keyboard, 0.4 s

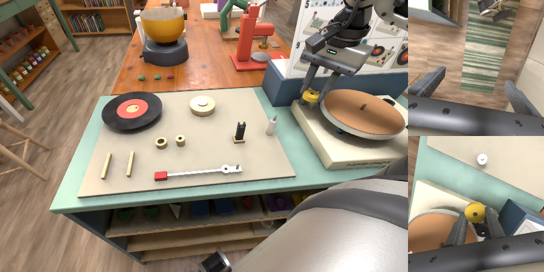R 271 268 388, -1 100 0, -68 -1 74, 33. L -429 179 -51, 0 100 0, 4 0 -100, 110. Base. Head -32 48. Camera 390, 0 74 67, 100 0 0

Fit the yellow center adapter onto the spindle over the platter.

R> d99 r17 s11 x33
